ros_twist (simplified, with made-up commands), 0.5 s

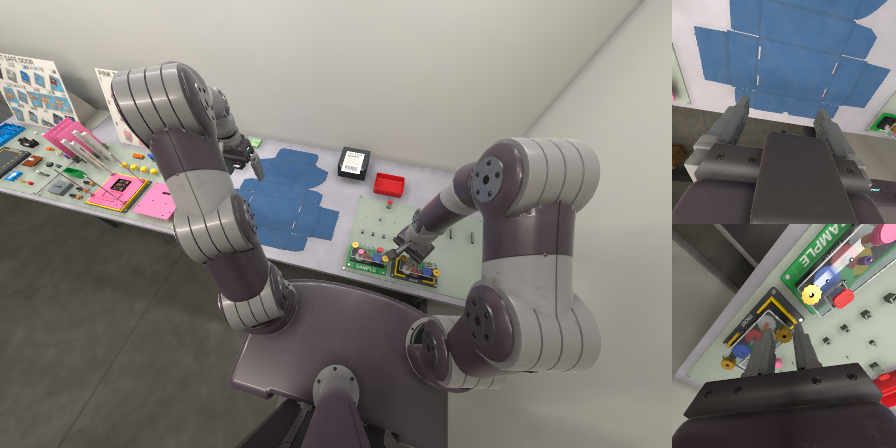R 316 -133 74, 0 -1 -100, 56 83 -1, 28. L 417 417 212, 0 0 -100, 0 -100 0, 94. Base. Camera 7 18 750, 48 12 -87, 24 -97 0

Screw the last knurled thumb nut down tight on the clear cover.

right_twist: {linear: {x: 0.000, y: 0.000, z: 0.000}, angular: {x: 0.00, y: 0.02, z: 2.04}}
right_gripper: {position: 0.028}
left_twist: {linear: {x: 0.000, y: 0.000, z: 0.000}, angular: {x: 0.00, y: 0.00, z: 0.00}}
left_gripper: {position: 0.094}
cmd_vel: {linear: {x: 0.000, y: 0.000}, angular: {z: 0.000}}
